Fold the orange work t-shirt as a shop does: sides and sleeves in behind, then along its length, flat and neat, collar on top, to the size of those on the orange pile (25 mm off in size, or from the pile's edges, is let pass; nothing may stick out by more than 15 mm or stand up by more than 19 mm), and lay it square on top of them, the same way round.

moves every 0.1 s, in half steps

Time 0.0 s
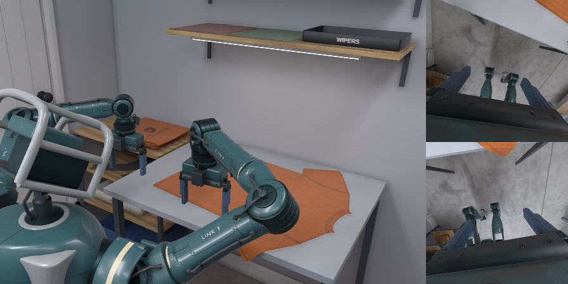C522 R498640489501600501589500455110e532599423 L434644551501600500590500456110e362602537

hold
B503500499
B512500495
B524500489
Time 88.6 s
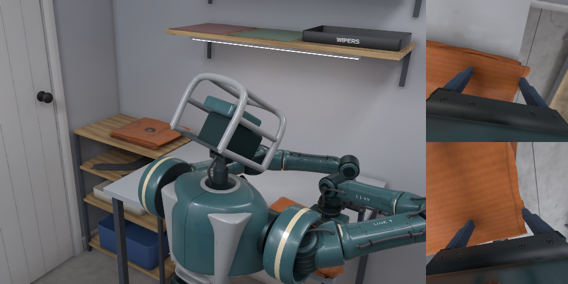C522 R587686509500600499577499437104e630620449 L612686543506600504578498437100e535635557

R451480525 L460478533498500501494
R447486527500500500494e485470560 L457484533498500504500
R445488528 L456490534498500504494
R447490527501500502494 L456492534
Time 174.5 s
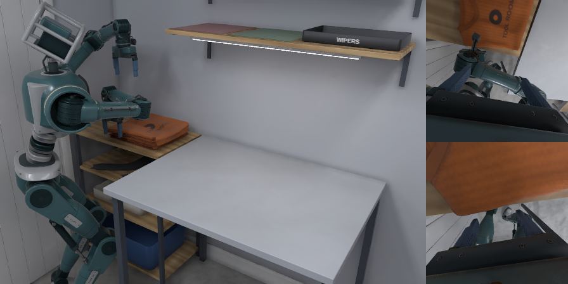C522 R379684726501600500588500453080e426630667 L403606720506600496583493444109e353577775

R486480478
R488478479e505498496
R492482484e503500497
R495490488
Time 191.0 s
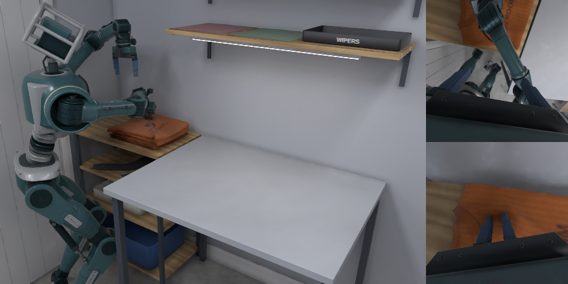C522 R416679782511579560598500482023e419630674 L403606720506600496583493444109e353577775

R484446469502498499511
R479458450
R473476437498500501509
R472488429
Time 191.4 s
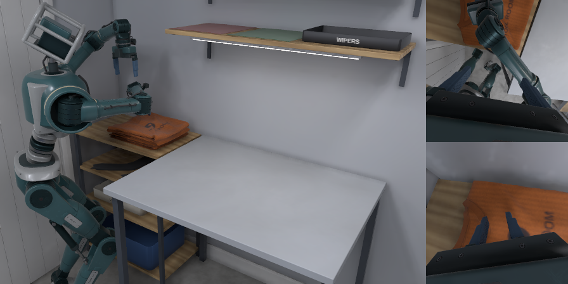C522 R412670772511579561598499482042e428624667 L403606720506600495583493444109e353577775

R475494427500500500508
R477500426500502500500e535504452
R477500426500502500507
R477500426498502501500
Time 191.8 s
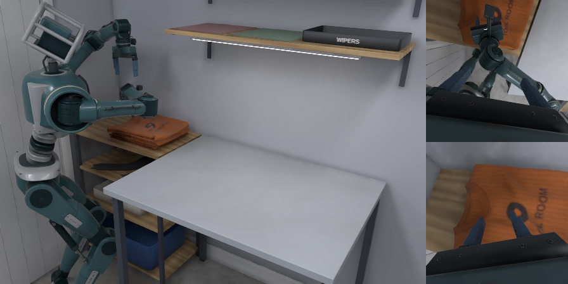C522 R407669756512578561598499481057e436624656 L403606720506600495583493444109e353577775

R481500425498502501508
R484500425498502501500
R485498423497502500509
R490496422496500501500
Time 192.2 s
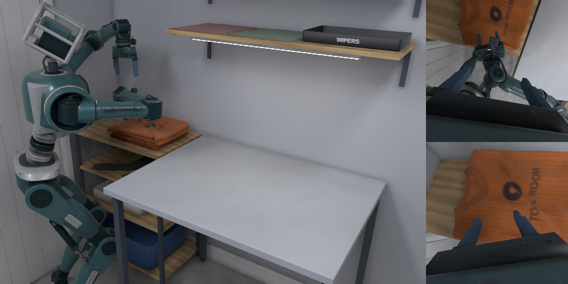C522 R403669740513579560598499480074e442623646 L403606720506600495583493444109e353577775

R494494421494500502509
R497492422
R501490423496500501509
R505488422496500501500
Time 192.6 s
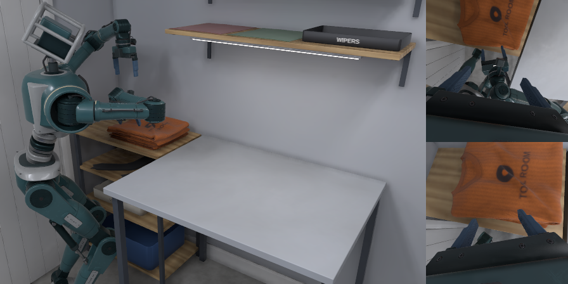C522 R403667723512581558598500480091e446621634 L403606720506600495583493444109e353577775

R508488423496500501509
R508488423494500502500
R511484426495500507503
R512480427499500514500
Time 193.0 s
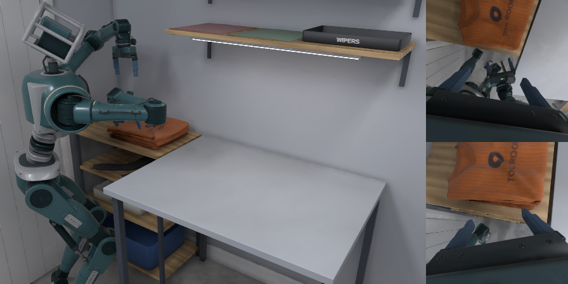C522 R405664707510583555598502480103e449619619 L403606720506600495583493444109e353577775

R512476430501502520503
R514472433502502524500
R517468436502502524500
R521464438502502524500
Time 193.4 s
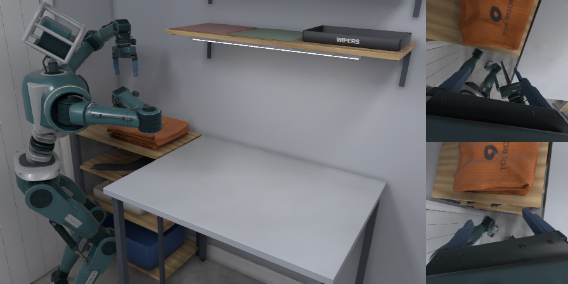C522 R408658692497582557596518479106e446618594 L403606720506600495583493444109e353577775

R523462444504502523504
R521466456503502519500
R517476470502502514500
R510488487
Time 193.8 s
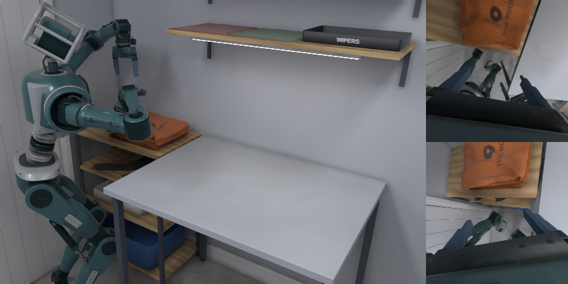C522 R412651682486580559592532478110e439617577 L403606720506600496583493444109e353577775

R505496496500500503500
R500500500
hold
hold
hold
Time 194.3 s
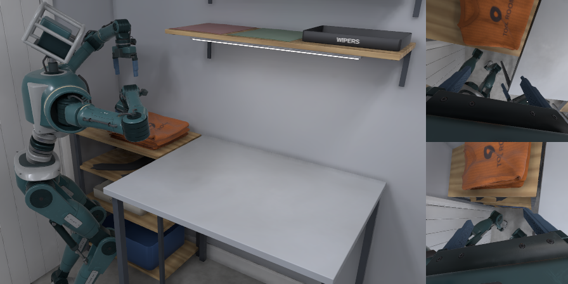C522 R412650681485580559592533478110e438617576 L403606720506600496583493444109e353577775

R505508512494502500489
R511516525486504499466
R518524540480506498500
R521530547476508496460
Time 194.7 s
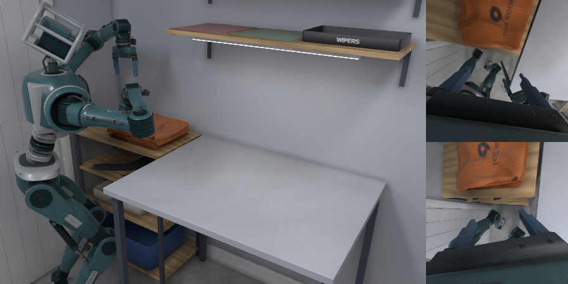C522 R414654686487585552591530473088e443616586 L403606720506600496583493444109e353577775

R521532550473508496465
R521532550472508498460
R521530547472508498460
R523528546473508496460
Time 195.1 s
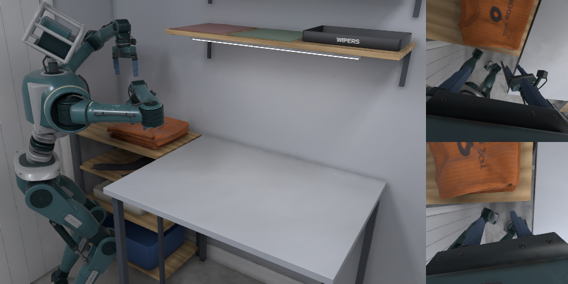C522 R419660697491594533590522462052e448614607 L403606720506600496583493444109e353577775

R524528550476508494468
R525528555479508494467
R528528558481508495500
R526528556479508497475
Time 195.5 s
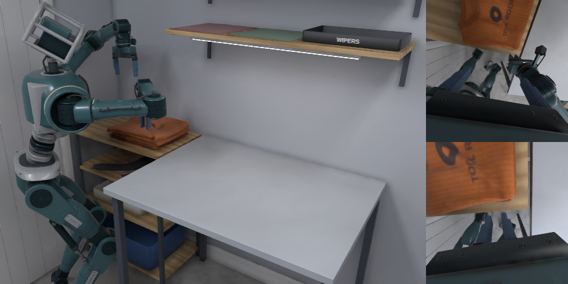C522 R425666709496598517588511453016e448613626 L403606720506600496583493444109e353577775

R524532550478508495500
R523532540479506494500
R521532525483504496500
R516528513489502499500
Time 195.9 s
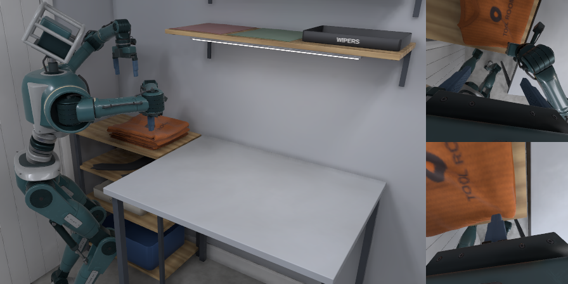C522 R430673717500600502586501448000e444615642 L403606720506600496583493444109e353577775

R509518505
hold
hold
hold
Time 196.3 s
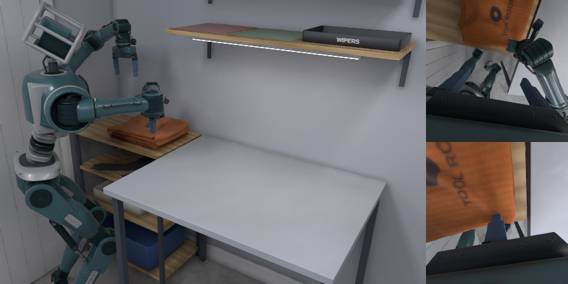C522 R431675718500600500586500448000e443616643 L403606720506600496583493444109e353577775

hold
R503502500
R504506499
R504508499
R503508500
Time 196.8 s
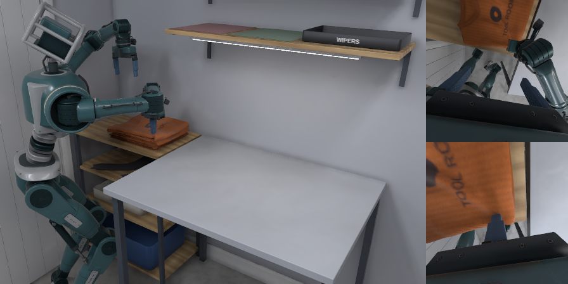C522 R432676718500600500586500448000e443616643 L403606720506600496583493444109e353577775

R503508500
R504508499
R504508499
R504508499
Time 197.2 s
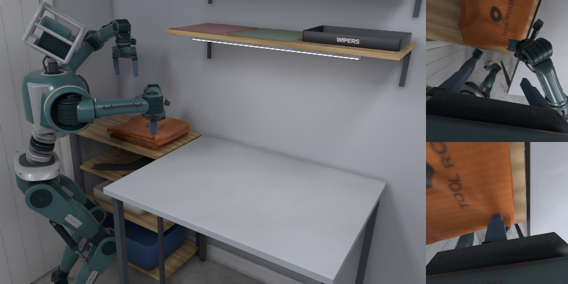C522 R432678718500600500586500448000e443617643 L403606720506600496583493444109e353577775

R504508499
R504508499
R504508499
R504506499
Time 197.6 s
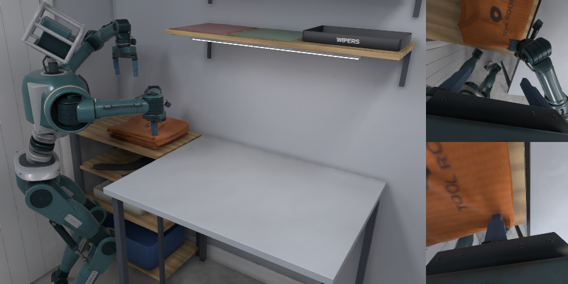C522 R433680718500600500586500448000e443618643 L403606720506600496583493444109e353577775

R504506499
R504508499
R503508497
R502508499
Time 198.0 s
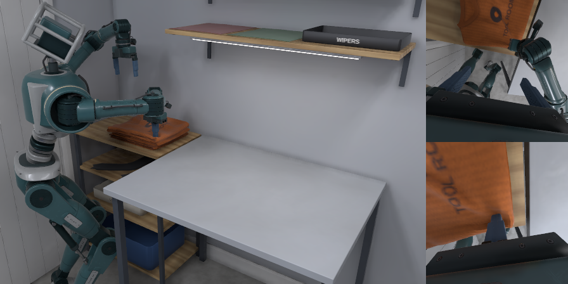C522 R434681717500600500586500448000e444619642 L403606720506600496583493444109e353577775

R503508500
R504508499500500497500
R504508499
R504508499500500500500
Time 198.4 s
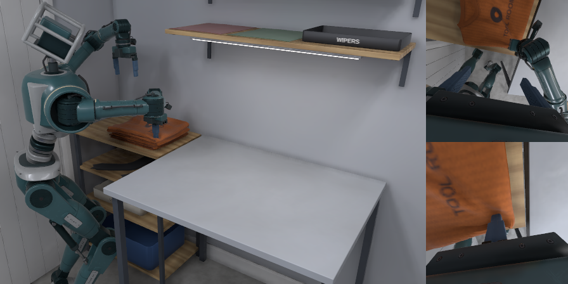C522 R435683717501600500586499448000e444619642 L403606720506600496583493444109e353577775

R504510499
R506510498
R500500500
hold
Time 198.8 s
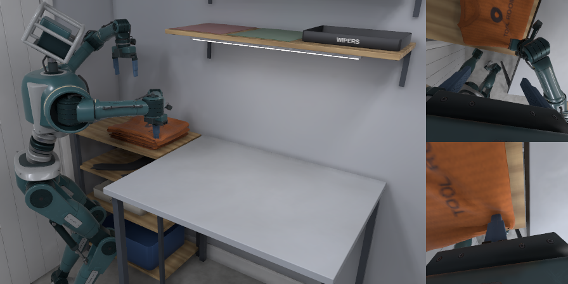C522 R435683717500600500586500448000e444620642 L403606720506600496583493444109e353577775

hold
R502502499
hold
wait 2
R502486499
